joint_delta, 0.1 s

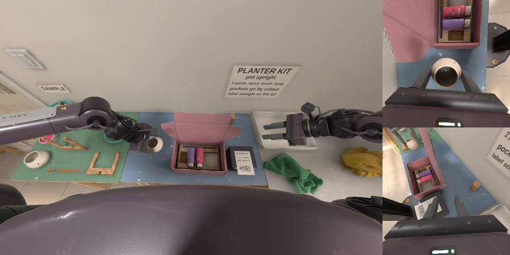R joints 23 112 -50 122 -22 35 56, 383 -311 228, 28 65 -71, 92 -40 0, 40. L joints 92 68 -111 131 -56 -11 49, 369 174 143, 15 -28 -95, -97 12 -19, 74. Torso joints 769. Base. Head 0 58. Camera 121 0 686, 53 0 -85, 0 -100 0

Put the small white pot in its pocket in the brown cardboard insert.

R499499501498499500500500 L478398523523475472668496 B500500500
